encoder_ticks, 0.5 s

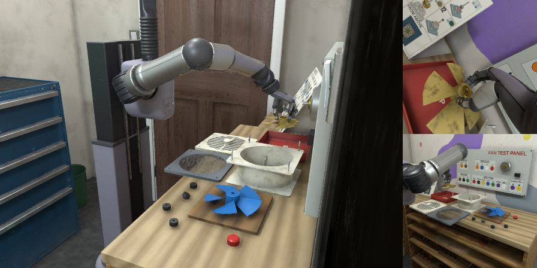R joints 117 8 66 88 -98 -51 65, 536 138 141, 3 1 -100, 92 39 3, 31, tips 14 17 104, 20 60 105, 6 61 105, -9 36 47. Torso joints 696. Base. Camera 717 -1015 463, -39 86 -33, 91 41 0
3379,2139,2799,3052,932,1473,2791,31,14,17,104,20,60,105,6,61,105,-9,36,47,696,0,0,2048

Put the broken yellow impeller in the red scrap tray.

3327,2074,2767,3011,872,1506,2853,16,16,37,98,19,49,103,5,51,102,-9,36,47,697,0,0,2048
